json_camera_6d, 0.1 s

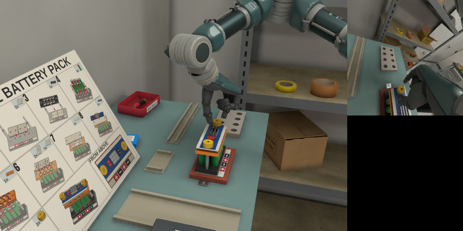R 113 2 917, 0 90 45, 81 -26 52, 20, tips 15 23 124, 16 71 125, 6 44 74, -10 40 66, -22 39 59. Base. Camera 517, 0 -90 -44
{"arm": {"position": [0.113, 0.002, 0.917], "rotation": [-0.582, -0.362, 0.728, 0.813, -0.260, 0.520], "gripper": 0.020, "thumb": [0.015, 0.023, 0.124], "index": [0.016, 0.071, 0.125], "middle": [0.006, 0.044, 0.074], "ring": [-0.010, 0.040, 0.066], "little": [-0.022, 0.039, 0.059]}, "base": [0.000, 0.000, 0.000]}

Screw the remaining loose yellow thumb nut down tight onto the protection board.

{"arm": {"position": [0.112, 0.005, 0.918], "rotation": [-0.579, -0.363, 0.730, 0.815, -0.258, 0.518], "gripper": 0.020, "thumb": [0.015, 0.023, 0.124], "index": [0.016, 0.070, 0.125], "middle": [0.006, 0.044, 0.074], "ring": [-0.010, 0.041, 0.066], "little": [-0.021, 0.039, 0.059]}, "base": [0.000, 0.000, 0.000]}
